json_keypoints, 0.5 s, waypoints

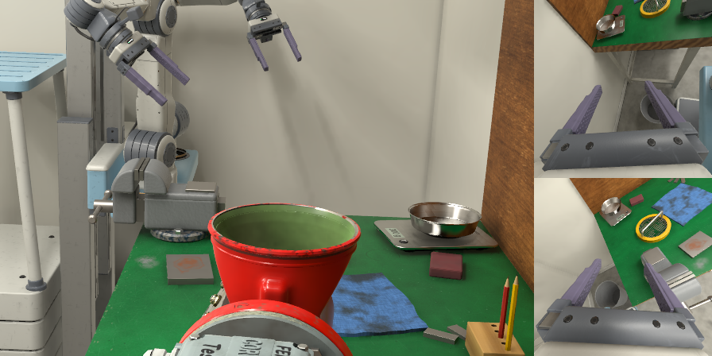R 362 -468 281, 77 -12 -63, -42 -83 -36, 80. L 595 -23 287, 39 -64 -66, -92 -28 -27, 80. Camera 553 -2272 596, 1 96 -27, 100 0 4
{"right": {"points": [270.1, -453.9, 356.9, 383.2, -426.6, 299.0, 340.7, -509.8, 263.2]}, "left": {"points": [547.5, 54.0, 366.4, 548.7, -37.3, 273.8, 640.6, -8.9, 301.0]}}

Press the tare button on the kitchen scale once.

{"right": {"points": [309.5, -464.3, 350.0, 422.6, -437.0, 292.1, 380.2, -520.2, 256.3]}}
